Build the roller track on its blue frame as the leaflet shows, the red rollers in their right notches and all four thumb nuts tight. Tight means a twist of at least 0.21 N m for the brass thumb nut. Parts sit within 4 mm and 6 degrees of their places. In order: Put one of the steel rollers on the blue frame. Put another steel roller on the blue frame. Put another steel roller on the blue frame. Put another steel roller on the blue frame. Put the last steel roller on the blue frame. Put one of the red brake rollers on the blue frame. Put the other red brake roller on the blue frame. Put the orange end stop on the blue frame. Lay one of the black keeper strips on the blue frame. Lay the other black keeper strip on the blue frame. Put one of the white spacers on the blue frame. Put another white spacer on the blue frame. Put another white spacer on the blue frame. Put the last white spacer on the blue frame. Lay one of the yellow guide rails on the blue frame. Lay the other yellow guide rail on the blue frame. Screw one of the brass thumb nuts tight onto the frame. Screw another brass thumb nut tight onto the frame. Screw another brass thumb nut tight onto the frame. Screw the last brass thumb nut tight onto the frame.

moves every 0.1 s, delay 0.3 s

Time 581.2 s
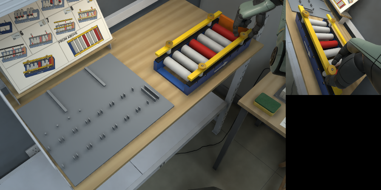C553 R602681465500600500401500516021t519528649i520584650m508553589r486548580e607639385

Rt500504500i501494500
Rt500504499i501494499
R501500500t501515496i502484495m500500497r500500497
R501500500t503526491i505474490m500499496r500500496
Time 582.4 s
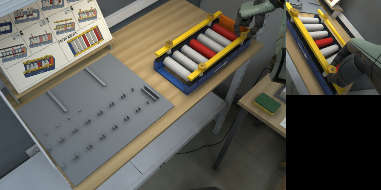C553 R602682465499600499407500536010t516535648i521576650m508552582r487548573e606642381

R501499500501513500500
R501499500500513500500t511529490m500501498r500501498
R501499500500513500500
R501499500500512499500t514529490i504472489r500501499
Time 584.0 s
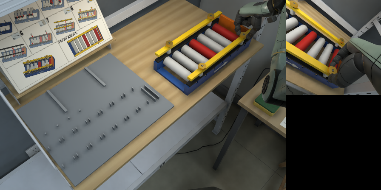C553 R602682465500600500435500576010t513534648i523574650m509554576r486551567e601650368

R495500495500511500500t514529488
R493500496499510500500
R493500496499510500500
hold
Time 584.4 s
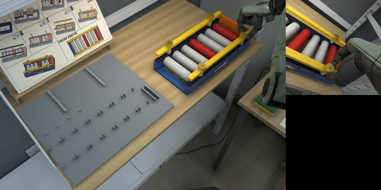C553 R604682466500600501446500584009t520537648i521575650m509554576r486551567e600651366

hold
hold
R498499499500500500500
hold
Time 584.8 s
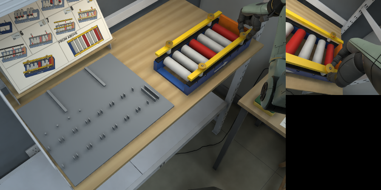C553 R604682466500600500455500589009t518536648i521575650m509554576r486551567e598653363

hold
hold
Rt500526491i505474489
hold
hold
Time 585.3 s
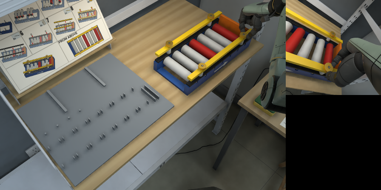C553 R606682466501600501455499589006t523538647i521572649m509554576r486551567e599652363

Rt504518494i502477491
Rt502508498i500490497
Rt501499500i500501500
Rt502499500i501501500
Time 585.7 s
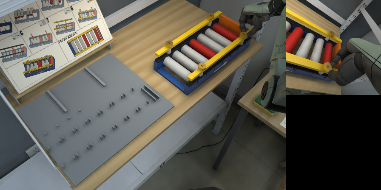C553 R606682467501600501456499590000t518544646i524571649m509554576r486551567e599652364

Rt503499500
Ri501498499
R497501498t505501499i501499499
R498501498t506497500i500503499m500500502r500499502
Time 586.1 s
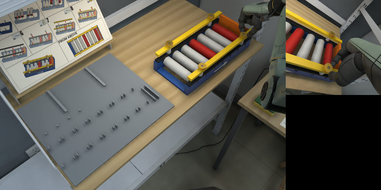C553 R605681466501600501455499589005t514541647i523576650m509554576r486551567e598652363

Rt507491501i498508499m500499507r500498506
Rt507490502i497509500r500499506
Rt505491501i497505500m499500507r500499507
R500500500t500497501i498501501m499500507r500499506
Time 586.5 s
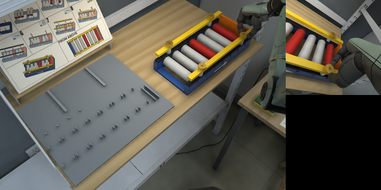C553 R604681466500600501455500589010t515537647i523578650m509554576r486551568e598652363

Rt498500500r500499505
Ri500499500
Rm500500502
Rt499499500i500501500r500500501
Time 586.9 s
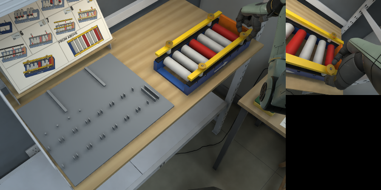C553 R604681466500600500455500589024t522526648i520585650m508552586r487549577e598652363

R498500499t499495500i499504500
R496500498499501500500t499492500i499507500
Rt500491500i500509500
hold
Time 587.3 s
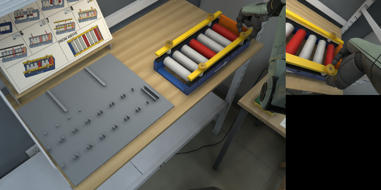C553 R604681466500600500455500589022t520527648i520585650m508552589r487548579e598652363

R499500500
hold
hold
hold
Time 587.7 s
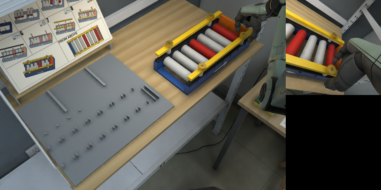C553 R603681465500600500455500589036t519518648i520595650m508552590r486548580e598653363

hold
R499499500
R500498500
R500497500
R501492500
R501484500
R501476499
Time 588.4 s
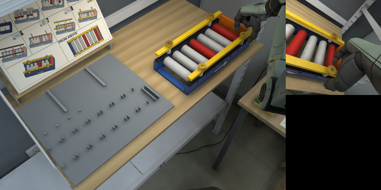C553 R603681465500600500455500589038t519517648i520595650m508552590r486548580e598653363

R502470497
R507465492
R512463487
R514468485
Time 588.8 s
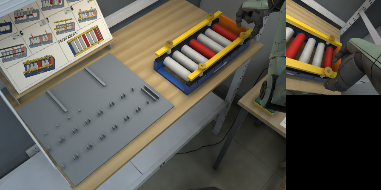C553 R603674465500600500455500589038t519517648i520596650m508552590r486548580e598652365

R513474486
R509484491
R503494497
hold
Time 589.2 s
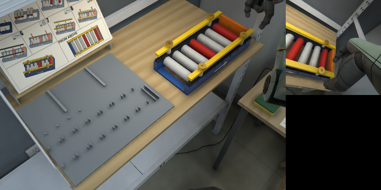C553 R607659460500600500455500590038t519517648i520596650m508552590r486549580e601650368

hold
hold
hold
hold
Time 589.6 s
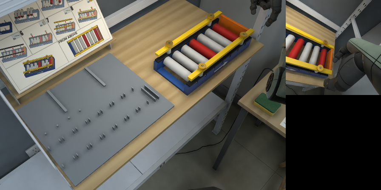C553 R609655458500600500455500589038t519517648i520596650m508552590r486549580e603649369

hold
R500500500
hold
hold
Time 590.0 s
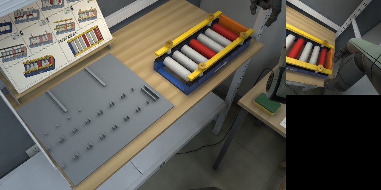C553 R609655458500600500455500589038t519517648i520596650m508552590r486549580e603649369

hold
hold
hold
hold
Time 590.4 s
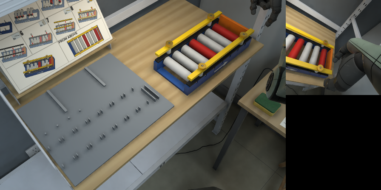C553 R609655458500600500455500589038t519517648i520596650m508552590r486549580e603649369

hold
hold
hold
hold
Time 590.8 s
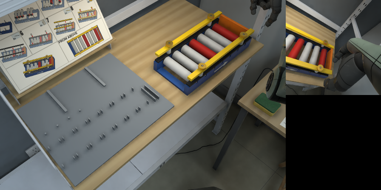C553 R610655458500600500455500589038t519517648i520596650m508552590r486549580e603649369

done
